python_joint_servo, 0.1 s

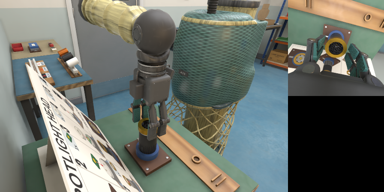R joints 110 4 85 89 110 87 -88, 655 248 122, 1 0 -100, 15 99 0, 67. Torso joints 457. Camera 904 517 420, -56 -66 -51, -77 63 3
arm.servo_j([1.924, 0.076, 1.485, 1.546, 1.917, 1.525, -1.544])
arm.gripper.move(0.067)
torso.move(0.457)

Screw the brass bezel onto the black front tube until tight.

arm.servo_j([1.924, 0.075, 1.485, 1.547, 1.917, 1.524, -1.543])
arm.gripper.move(0.050)
